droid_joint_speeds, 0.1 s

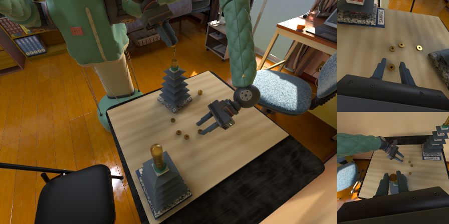R joints 123 -5 -97 104 -111 63 88, 585 418 1055, 60 43 -67, 58 -82 0, 21. L joints -54 130 15 83 3 59 -115, 809 496 783, 6 -74 -67, -100 -9 0, 37. Torso joints 488. Camera 1132 310 1319, -63 9 -77, 19 98 -4

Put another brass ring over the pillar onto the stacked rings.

[-0.02, -0.01, -0.01, -0.04, -0.01, -0.01, -0.02, 0.86, -0.07, 0.00, 0.03, -0.01, 0.00, -0.03, -0.03, 0.66, 0.001]
